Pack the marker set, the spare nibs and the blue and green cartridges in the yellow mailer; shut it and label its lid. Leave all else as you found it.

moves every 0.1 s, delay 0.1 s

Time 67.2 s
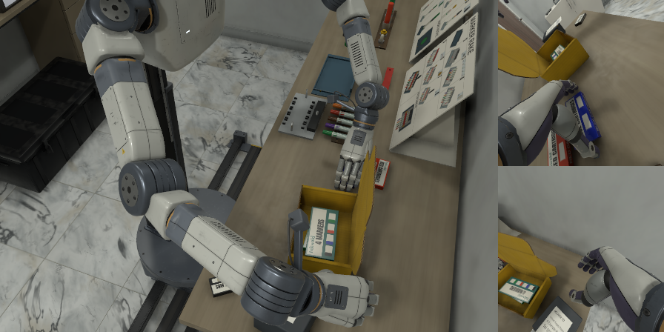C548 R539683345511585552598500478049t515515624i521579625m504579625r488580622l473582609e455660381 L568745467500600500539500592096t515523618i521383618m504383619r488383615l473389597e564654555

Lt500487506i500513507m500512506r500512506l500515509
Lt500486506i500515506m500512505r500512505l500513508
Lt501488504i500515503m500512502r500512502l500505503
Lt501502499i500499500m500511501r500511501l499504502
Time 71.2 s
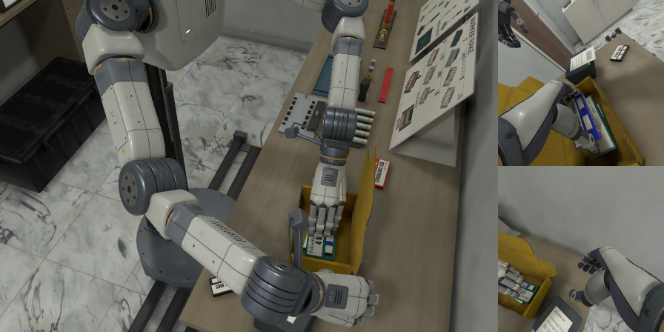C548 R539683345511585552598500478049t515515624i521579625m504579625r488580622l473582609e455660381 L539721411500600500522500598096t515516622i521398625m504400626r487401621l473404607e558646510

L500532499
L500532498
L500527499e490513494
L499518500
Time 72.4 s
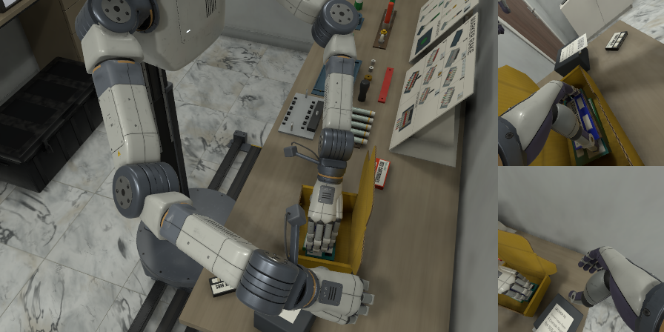C548 R535687347513587547595503469067t515506625i521588626m504588626r488589622l472591608e444669384 L539736410500600500522500598096t515516622i521397625m504399626r487400621l473404607e553654507

R459531529490525510500t500496500e438535523 L500488500t500505497i500495498m500495500r500497500l500496498
R459532530489526510500 L500475501r500496500l500496498
R460533530489526510500 L501460503500499500500t500499500i500495498m500493498r500491498l500493496
R459533530489527510500 L502450506500497501500t502497501
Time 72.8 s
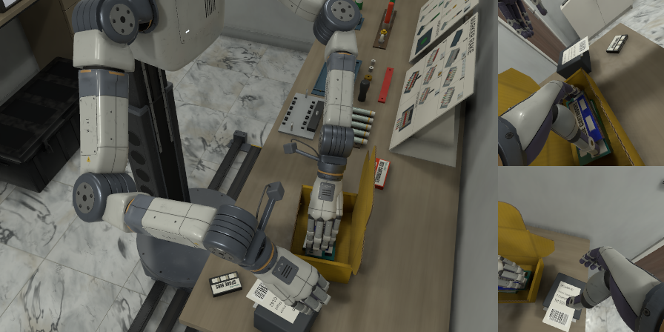C548 R519700357514595529578507438078t515500624i521593625m504593625r488594622l473594607e421681393 L539730410500600500522500598096t515521619i520395624m504394626r487396621l473400605e556649509

R459533530489526510500 L502450519498489504500t502496502m500496498l500494497
R459533530489526510500 L502457535496480507500i501496498l499495497
R460535529490525510500 L503464548494474509500
R461536529491523510500 L503468552494471511500
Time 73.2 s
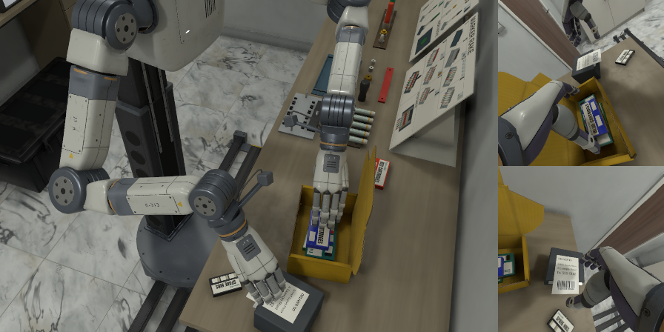C548 R503713368509599510551504414078t515500625i521593625m504593625r488594622l473594607e407688407 L540712419495600496504505600096t517517621i521393624m504390624r487389620l472393601e565641525

R464539526493518508500 L503470554494470511500t498500500i500496498e509510568
R468541522495512506500 L504470552493469511500e502512566
R476536515498507503500 L508472550493469511500
R484525510 L513475548494469512500
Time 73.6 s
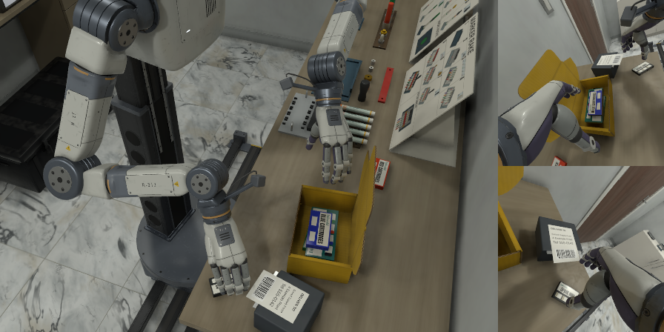C548 R489727377501600500530500405078t515500625i521593625m504593625r488594622l473594607e399692419 L542699439486597482463512592096t516517621i521394624m504390623r487389619l472392600e567645552

R493513505 L521479544494468512500
L527481541493467512500
L531484537493468511500e489500540
R500500499500500501500 L534486535494468511500e490497536
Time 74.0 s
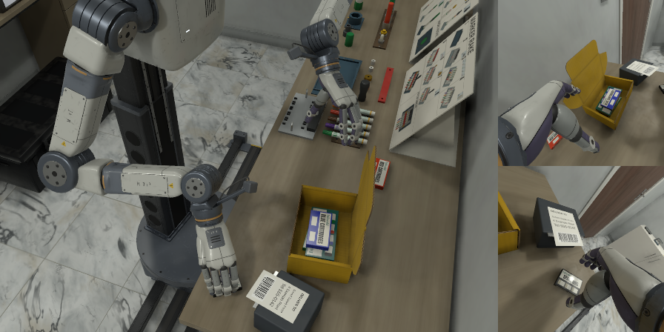C548 R486732379501600500529500404078t515500625i521593625m504593625r488594622l473594607e397692421 L550690455482592465426511567096t515517621i521394624m504390623r487389619l472392600e563648571

L534487532494470511500e491495531
L532487530494471511500e491495527
L525490523495478508500e493495519
L517493516497485505500i500495498
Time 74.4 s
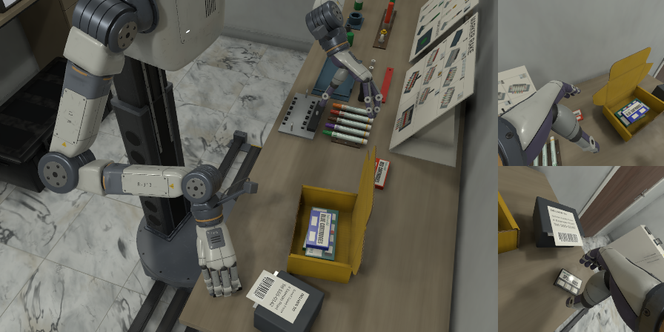C548 R486732378500600500529500404078t515500625i521593625m504593625r488594622l473594607e397692421 L563684467486586451405503531096t515517621i521394624m504390623r487389619l472392600e560645582

R500501500 L508497508499492502500
R500501500 Li500496498
Li500499499
L500500499
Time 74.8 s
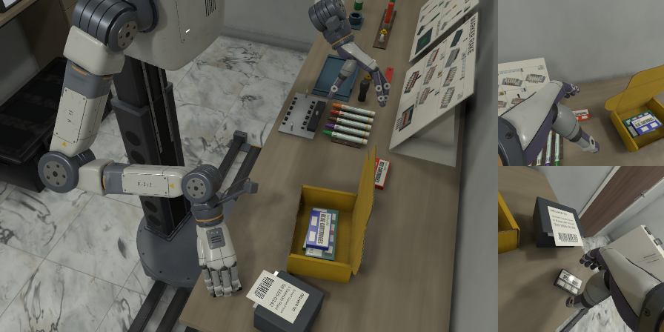C548 R486732379500600500529500404078t515500625i521593625m504593625r488594622l473594607e397692421 L566683470489585448402500521096t515517621i521391623m504390623r487389619l472392600e559645583

Li500497499
R500504500
R501514500500501500500
R502523500500502500500 Li500499499
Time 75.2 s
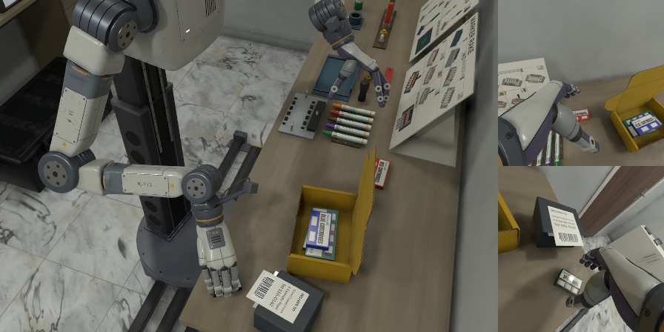C548 R486733379500600500529500404078t515500625i521593625m504593625r488594622l473594607e397692422 L566683470489585449402500521096t515517621i521390623m504390623r487389619l472392600e559645583

R502527500
R501524500
R500518500
R500511500
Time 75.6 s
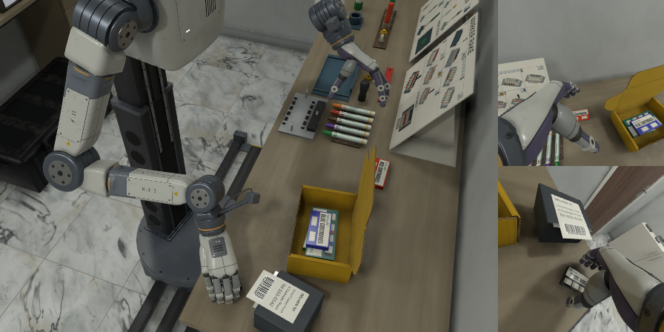C548 R486743378500600500527500404078t515500625i521593625m504593625r488594622l473594607e399694425 L566683470489585449402500522096t515517621i521390622m504390623r487389619l472392600e559645583

R500505500
hold
hold
Rt500510500i500489500m500489500r500490500l500490502
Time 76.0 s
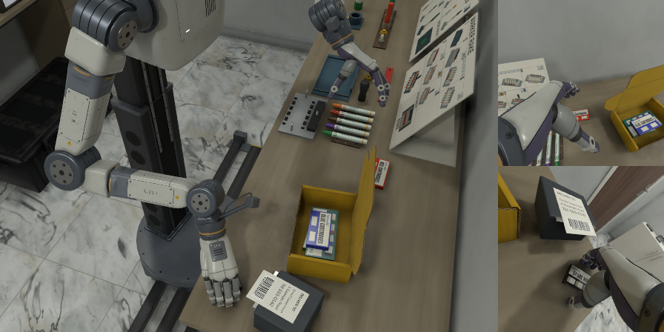C548 R486745378500600500527500404078t515500625i521593625m504593625r488594622l473594607e399694425 L566683470489585449402500522096t515517621i521390622m504390623r487389619l472392600e559645583

Rt500511500i500488500m500488500r500488500l500488502
Rt500511500i500488500m500488500r500488500l500488501
Rt500510500i500488500m500488500r500488500l500493499
Rt500510500i500488500m500488500r500488500l500492499
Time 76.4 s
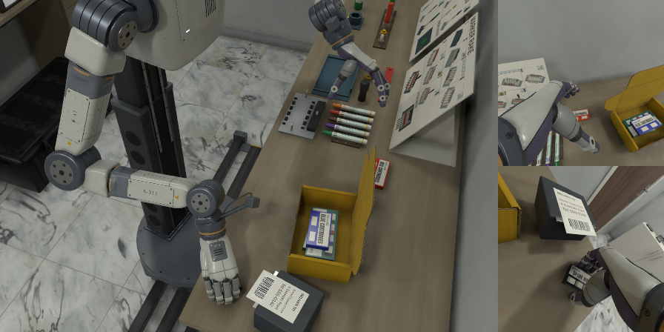C548 R486745378500600500527500404053t515512625i521579625m504580625r488580622l473580609e399694425 L566683470489585449402500522096t515517621i521390622m504390623r487389619l472392600e559645583

Rt500510500i500493500m500489500r500493500l500496500
Rt500509500i500495500m500495500r500495500l500496500
Rt500502499i500499499m500500499r500499500l500494500
Rt500507499i500496499m500499499
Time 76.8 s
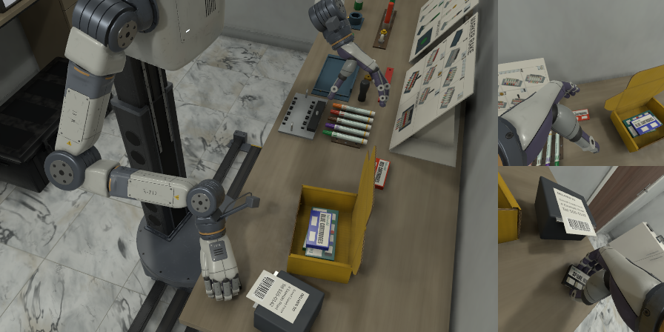C548 R486744379500600500527500404041t515516625i521573626m504573626r487573622l473574609e399694425 L566683470489585449402500522096t515517621i521390622m504390623r487389619l472392600e559645583

Rt501511498i500494499m500497499r500498499
R500495500t500513498
R500484500t500514498i500492499m500495499l500498500
R502471500i500491499m500495499
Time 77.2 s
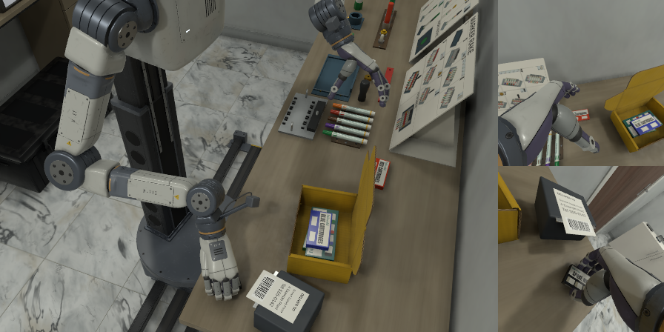C548 R486742379500600500527500404040t516517624i521572625m504573625r487572621l473569609e399694425 L566683470489585449402500522096t515517621i521390622m504390623r487389619l472392600e559645583

R507460503500497500500
R515455508500494500500l500499500e509498483
R524456513500489500500
R533463518500484500500
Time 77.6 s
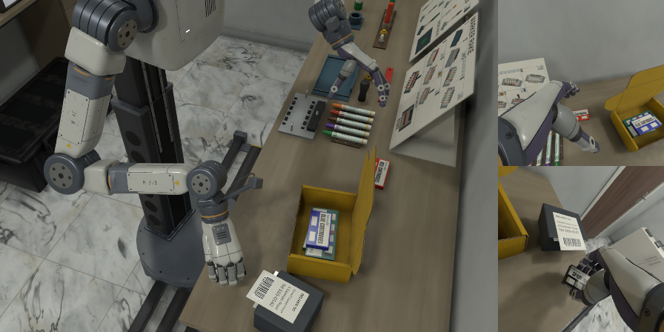C548 R491726381500600500534500406040t515517625i521572626m504572625r487572621l473568609e402693419 L566683470489585449402500522096t515517621i521390622m504390623r487389619l472392600e559645583

R541470522500478500500
R545480525500474500500
R546489526500470500500
R546497526500468500500
